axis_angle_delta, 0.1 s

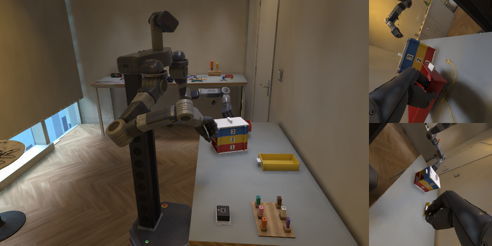R 358 -306 1093, 42 13 -90, -4 99 13, 0, tips 15 42 124, 21 51 126, 5 50 125, -12 51 122, -28 53 109. L 395 370 916, 40 -18 -90, 17 98 -13, 0, tips 17 -40 123, 22 -52 126, 7 -50 124, -11 -47 121, -28 -49 110. Base. Camera 526 -1314 1570, -25 90 -36, 97 25 -4

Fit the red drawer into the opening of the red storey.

right position: 0.0 -0.1 0.0; thumb: 0.1 0.3 -0.1; index: -0.1 -0.3 -0.1; middle: 0.0 -0.1 0.0; ring: 0.0 0.0 0.0; little: 0.0 0.1 0.0
left position: 0.0 -0.1 0.0; rotation: -0.66 -0.74 -0.16 0.1; thumb: 0.5 -4.4 -3.0; index: -0.4 3.3 -2.0; middle: -0.1 1.3 -0.8; ring: 0.1 0.6 -0.4; little: 0.0 0.0 0.0
base: -0.8 -4.4 6.4
